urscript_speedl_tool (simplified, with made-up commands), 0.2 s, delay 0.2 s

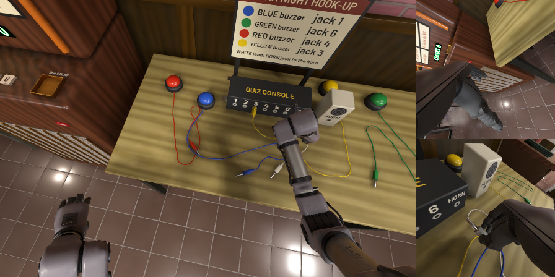R 372 748 348, -17 97 16, 98 16 8, 10, tips 15 35 124, 22 60 125, 5 60 125, -12 43 55, -28 40 51. L -407 687 17, -40 92 -5, 17 2 -98, 96, tips 15 12 123, 26 -105 124, 5 -106 125, -16 -106 122, -40 -102 103. Base. Camera 819, 0 92 40, 100 0 0

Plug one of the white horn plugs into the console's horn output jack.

right: speedl(in_tool([0.056, 0.023, 0.033, -0.02, 0.03, 0.18]), a=5)
right: rq_move(255)
right: set_thumb([0.000, 0.000, 0.000])
right: set_index([0.000, 0.000, 0.000])
right: set_middle([0.000, 0.000, 0.000])
right: set_ring([0.000, 0.000, 0.000])
right: set_little([0.000, 0.000, 0.000])
left: speedl(in_tool([0.000, 0.000, 0.000, 0.00, 0.00, 0.00]), a=5)
left: rq_move(0)
left: set_thumb([0.000, 0.000, 0.000])
left: set_index([0.000, 0.000, 0.000])
left: set_middle([0.000, 0.000, 0.000])
left: set_ring([0.000, 0.000, 0.000])
left: set_little([0.000, 0.000, 0.000])
set_base([0.000, 0.000, 0.00])
